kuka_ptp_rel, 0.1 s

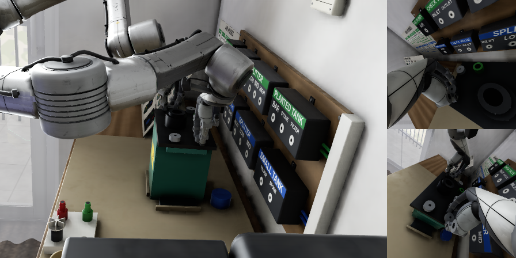R joints 89 49 -70 81 120 -67 -40, 706 -94 221, 0 -2 -100, 3 100 -2, 19, tips 16 33 133, 25 70 135, 8 67 134, -11 43 68. L joints 114 43 -104 113 84 -88 137, 641 97 222, 0 0 -100, -67 -75 0, 19, tips 16 -32 134, 26 -66 135, 7 -68 135, -11 -43 68. Torso joints 656. Base. Camera 516 -941 623, 18 90 -40, 98 -13 14

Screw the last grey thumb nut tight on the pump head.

R: PTP_REL {A1 1.99, A2 2.03, A3 -4.55, A4 5.11, A5 -6.81, A6 5.77, A7 15.04}
R: GRIP(4.0)
R: SET_ring({ring_x 0.0, ring_y 0.0, ring_z -0.9})
L: PTP_REL {A1 -0.79, A2 2.85, A3 -0.36, A4 2.34, A5 -4.97, A6 5.09, A7 -7.41}
L: GRIP(3.8)
L: SET_ring({ring_x 0.0, ring_y 0.1, ring_z -0.9})
